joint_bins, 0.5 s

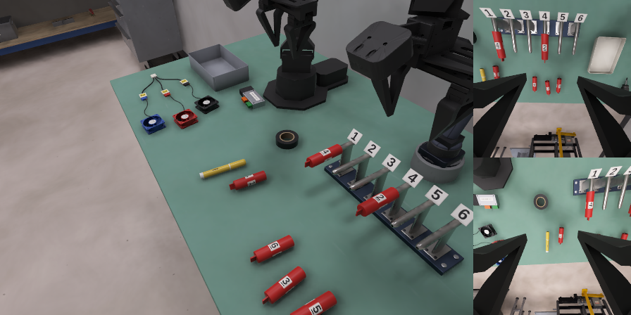R joints 48 -2 77 1 107 50, 278 -223 303, -4 -2 -100, 3 100 -2, 66. L joints 61 28 35 -1 118 60, 280 72 302, 1 2 -100, 2 100 2, 66. Camera 619 272 566, -29 -68 -68, -88 47 -9

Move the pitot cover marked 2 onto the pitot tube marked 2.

132 131 130 128 120 133 155 126 116 152 128 119 124 255
